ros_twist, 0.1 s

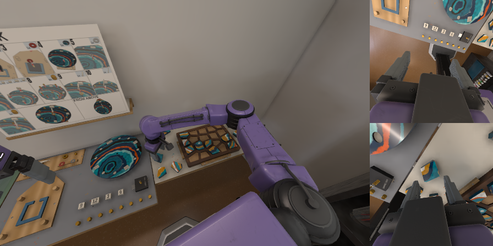R 476 -53 63, 0 0 -100, 67 -75 0, 56. L 373 276 312, 0 0 -100, 0 -100 0, 94. Base. Camera 123 -34 630, 62 -30 -72, -43 -90 0

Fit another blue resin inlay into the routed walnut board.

right_twist: {linear: {x: 0.000, y: 0.001, z: -0.086}, angular: {x: 0.00, y: 0.00, z: 0.00}}
right_gripper: {position: 0.056}
left_twist: {linear: {x: 0.000, y: 0.000, z: 0.000}, angular: {x: 0.00, y: 0.00, z: 0.00}}
left_gripper: {position: 0.094}
cmd_vel: {linear: {x: 0.000, y: 0.000}, angular: {z: 0.00}}
